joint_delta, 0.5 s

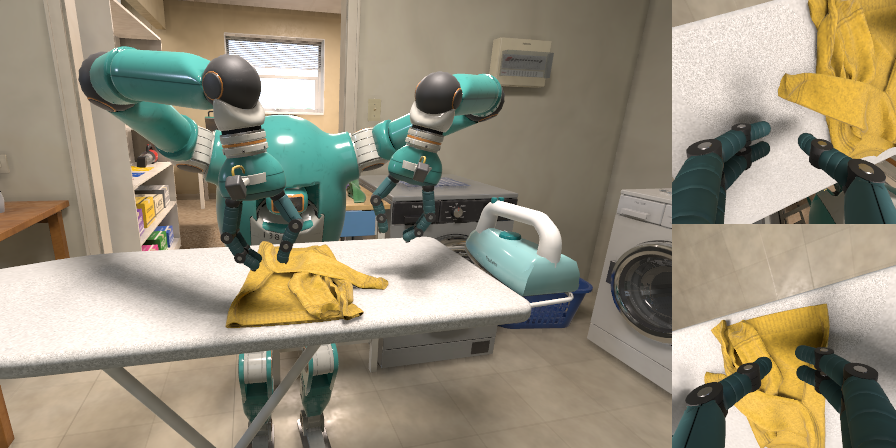R joints 141 51 -102 75 -55 77 -30, 593 -74 969, 2 16 -99, -22 -96 -16, 24, tips 0 -21 146, 12 19 147, -12 20 147. L joints 139 72 -98 98 -55 80 -61, 506 159 973, -8 -21 -98, -35 -91 22, 28, tips 0 23 145, 12 -22 147, -12 -22 146. Torso joints 368. Camera 1115 -94 1165, -94 22 -28, 22 98 2

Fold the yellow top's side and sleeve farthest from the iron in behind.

R453549507500489489384501t500500500i500500500m500500500 L466419514391497524385499t500500500i500500500m500500500
